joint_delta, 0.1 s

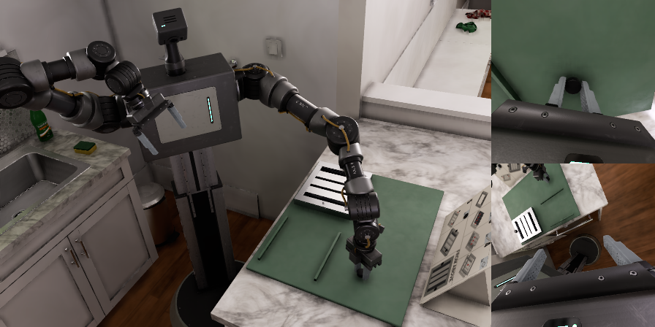R joints 137 32 -76 143 -61 30 13, 312 -84 510, 22 38 -90, 53 -82 -22, 110. L joints 78 31 -111 50 -62 9 37, 609 407 31, 0 0 -100, 97 24 0, 28. Torso joints 932. Base. Camera 1426 -111 1184, -79 18 -59, 28 95 -10

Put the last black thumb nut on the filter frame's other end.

L505504502508495498502472 B500500500
